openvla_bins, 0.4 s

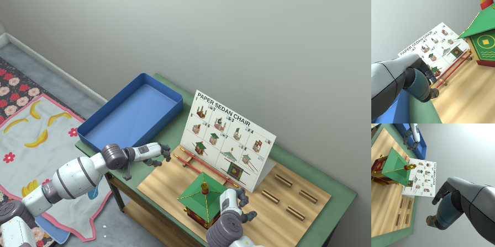R 210 277 1483, 69 18 70, -34 -77 53, 23, tips 21 27 153, 23 88 154, 8 55 93. L -102 163 1945, 40 38 83, -79 60 11, 20, tips 22 -38 154, 30 -78 154, 6 -78 155. Base. Camera 1761, -8 -60 -80

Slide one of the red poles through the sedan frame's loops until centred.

128 128 128 128 128 128 50 128 128 128 128 128 128 128 128 128 160 116 163 133 109 78 43 128 128 128 128 128 128 128 128 128 128 128 128
